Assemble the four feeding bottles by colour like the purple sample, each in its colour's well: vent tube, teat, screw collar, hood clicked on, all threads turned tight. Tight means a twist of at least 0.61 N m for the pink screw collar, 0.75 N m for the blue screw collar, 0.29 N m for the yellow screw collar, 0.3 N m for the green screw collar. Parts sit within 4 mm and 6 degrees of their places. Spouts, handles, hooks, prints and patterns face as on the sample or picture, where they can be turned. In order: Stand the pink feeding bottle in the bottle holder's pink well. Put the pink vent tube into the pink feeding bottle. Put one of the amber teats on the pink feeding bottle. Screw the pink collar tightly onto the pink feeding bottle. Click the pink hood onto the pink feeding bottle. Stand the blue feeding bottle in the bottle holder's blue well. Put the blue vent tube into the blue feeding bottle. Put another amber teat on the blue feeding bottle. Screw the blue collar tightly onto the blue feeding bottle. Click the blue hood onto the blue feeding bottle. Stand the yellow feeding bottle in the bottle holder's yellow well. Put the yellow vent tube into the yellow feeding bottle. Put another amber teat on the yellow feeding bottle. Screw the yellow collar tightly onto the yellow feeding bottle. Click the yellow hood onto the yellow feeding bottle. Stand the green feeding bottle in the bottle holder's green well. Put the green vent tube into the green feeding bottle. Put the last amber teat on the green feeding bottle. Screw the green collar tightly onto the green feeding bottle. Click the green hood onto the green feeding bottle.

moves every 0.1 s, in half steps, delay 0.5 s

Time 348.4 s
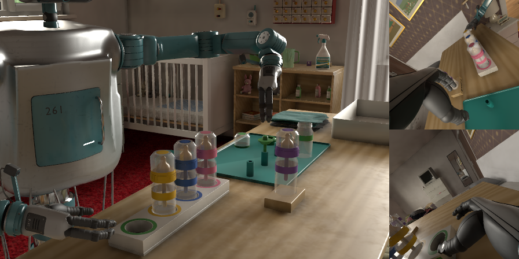C514 R449601463575526560562500422073t515503624i521591626m504590626e330570467 L551575576499600499511501599063t515492624i521414625m504414625e509531651

L572518576500472500500
L566520572500476498500
L553520557502484498500
L539520541502490498500
L525518525
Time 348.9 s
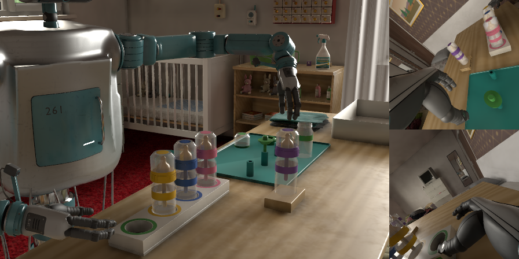C514 R449601463575526560562500422073t515503624i521591626m504590626e330571467 L571579597500600500483500598063t515492624i521414625m504414625e507531654

L514514514
L506508506
hold
L500502500500498500500
hold
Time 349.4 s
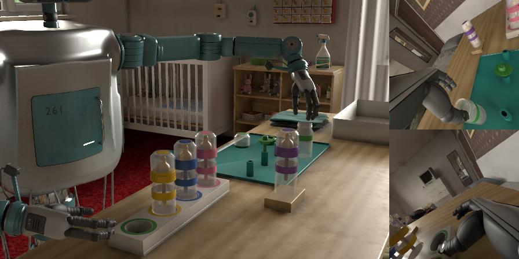C514 R449601463575526560562500422073t515503624i521591626m504590626e330571467 L586584614500600500465500594063t515492624i521414625m504414625e511533648

L500500500
hold
hold
L500510498t500497500i500502500
L500520498t501491500i500505500m500503500
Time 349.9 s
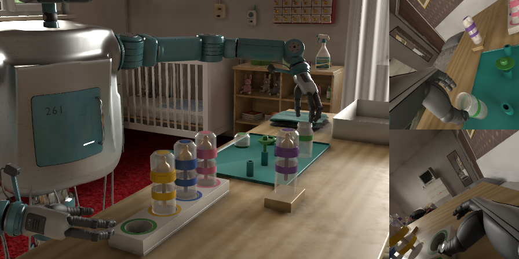C514 R449601463575526560562500422073t515503624i521591626m504590626e330571467 L588586616500600500464500593063t515492624i521414625m504414625e513533646

L500524500t500497500i500502500m500501500
L500522500t500501500m500501500
L500520500
L500516500
L500510500
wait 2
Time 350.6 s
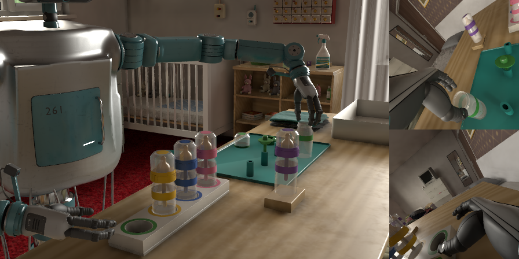C514 R449601463575526560562500422073t515503624i521591626m504590626e330571467 L588590616500600500463500593055t516487624i521418625m504416625e513534646

hold
hold
Lt500495500i500505500m500505500
hold
Lt500495500i500505500m500505500
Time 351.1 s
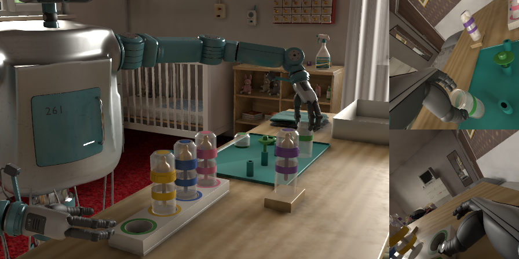C514 R449601463575526560562500422073t515503624i521591626m504590626e330571467 L588593616500600500464500593059t515490624i521417625m504416625e513535645

Lt500496500i500505500m500505500
Lt500496500i500505500m500505500
Lt500496500i500505500m500505500
Lt500496500i501505500m500505500
Lt500501500i501500500m500505500
Lt500499500i500501500m501500500
Lt500493499i500504499m500501499
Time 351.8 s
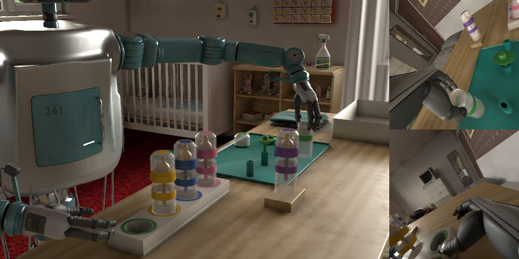C514 R449601463575526560562500422073t515503624i521591626m504590626e330571467 L588593616500600500464500593046t515484624i521423625m504423625e513535645

Lt501486498i499508499m500502499
Lt501483497i500510498m500505499
L500492500m500505499
L500480500t501484498i500511498m500506499
L500462498t501484497
